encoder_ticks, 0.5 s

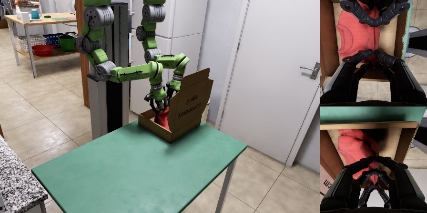R joints -16 -27 54 84 144 131 -29, 414 -53 98, 6 22 -97, -100 0 -6, 3, tips 19 -7 146, 18 12 146, -18 6 148, -18 -4 147. L joints -16 -33 65 76 56 -126 63, 412 51 100, 5 -22 -97, -100 0 -5, 0, tips 18 7 147, 18 -9 148, -18 -6 147, -18 11 146. Torso joints 824. Base. Camera 1153 -923 747, -57 67 -48, 73 68 7
1871,1742,2659,3009,3690,3536,1719,3,19,-7,146,18,12,146,-18,6,148,-18,-4,147,1866,1677,2783,2912,2689,612,2767,0,18,7,147,18,-9,148,-18,-6,147,-18,11,146,824,0,0,2048

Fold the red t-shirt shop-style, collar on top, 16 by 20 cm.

1875,1747,2657,2985,3690,3558,1708,0,18,10,138,18,-11,135,-18,-21,133,-18,22,132,1870,1680,2786,2885,2710,596,2779,0,19,-11,137,18,19,133,-18,19,132,-18,-13,134,824,0,0,2048
